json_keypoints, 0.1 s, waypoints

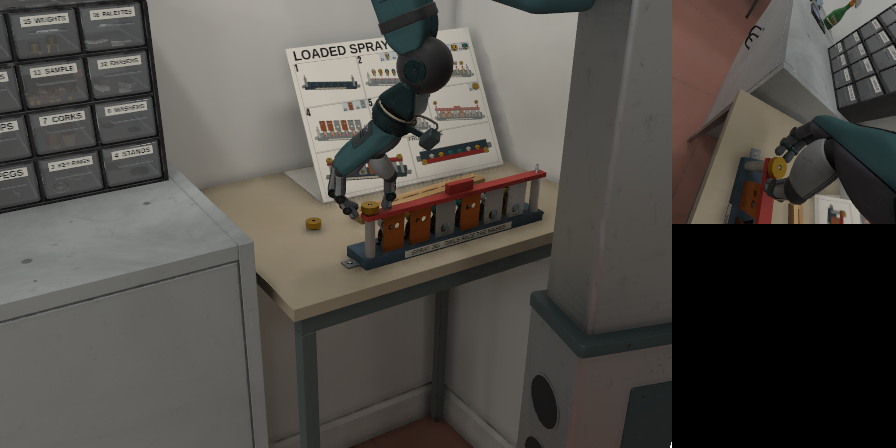R 274 240 105, 20 -24 -95, 29 94 -18, 35, tips 15 22 124, 24 71 125, 6 72 125. Base. Camera -722 516 551, 89 -20 -42, -23 -97 -2
{"arm": {"points": [250.6, 268.5, 219.1, 266.4, 214.1, 109.8, 282.1, 265.8, 100.2], "thumb": [15.0, 21.6, 124.1], "index": [24.2, 71.4, 125.3], "middle": [6.3, 71.6, 125.1]}, "base": [0.0, 0.0, 0.000]}

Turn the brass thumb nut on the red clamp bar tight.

{"arm": {"points": [252.2, 268.3, 219.2, 266.0, 213.8, 109.6, 282.6, 265.8, 99.9], "thumb": [14.9, 21.2, 124.3], "index": [24.1, 72.9, 125.1], "middle": [6.4, 71.5, 125.2]}, "base": [0.0, 0.0, -0.001]}
